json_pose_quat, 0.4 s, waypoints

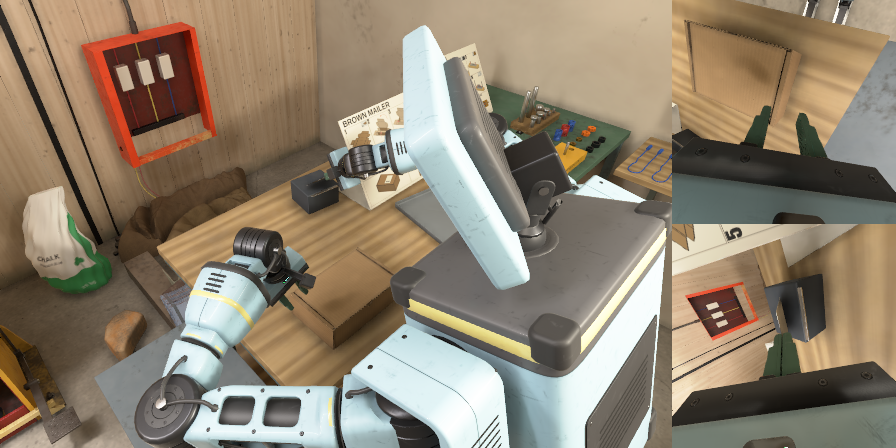R 750 -247 1001, 76 -11 -64, -63 10 -77, 0. L 448 132 1001, 1 -35 -94, -3 94 -35, 36. Base. Camera -103 518 1760, 57 -52 -64, -69 -73 -1
{"right": {"position": [0.750, -0.247, 1.001], "rotation": [0.282, -0.591, 0.685, -0.320], "gripper": 0.000}, "left": {"position": [0.448, 0.132, 1.001], "rotation": [0.001, -0.014, 0.984, -0.176], "gripper": 0.036}, "base": [0.000, 0.000, 0.000]}

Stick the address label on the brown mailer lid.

{"right": {"position": [0.683, -0.206, 1.028], "rotation": [0.291, -0.600, 0.673, -0.319]}, "left": {"rotation": [0.000, -0.014, 0.984, -0.175]}}
